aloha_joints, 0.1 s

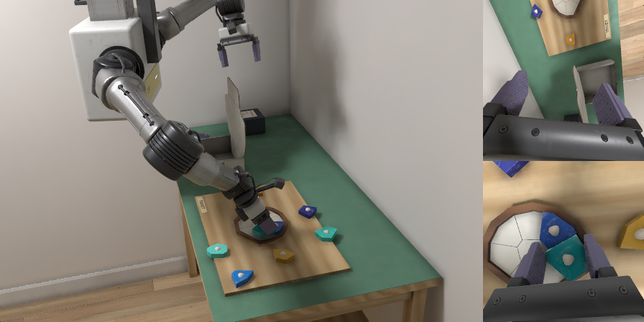R joints 76 60 -125 117 18 -40 -101, 429 -290 62, 48 16 -86, 33 -94 0, 56. L joints 116 27 -93 125 -75 71 -5, 369 10 456, 13 -24 -96, -96 20 -18, 94. Torso joints 511. Base. Camera 437 -1509 877, -5 89 -45, 100 3 -5
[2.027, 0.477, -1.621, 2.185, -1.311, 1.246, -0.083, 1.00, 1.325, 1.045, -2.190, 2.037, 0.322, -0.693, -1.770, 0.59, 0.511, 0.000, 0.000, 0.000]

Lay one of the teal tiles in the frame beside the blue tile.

[2.026, 0.477, -1.621, 2.185, -1.311, 1.246, -0.084, 1.00, 1.308, 1.037, -2.185, 2.023, 0.308, -0.688, -1.760, 0.51, 0.512, 0.000, 0.000, 0.000]
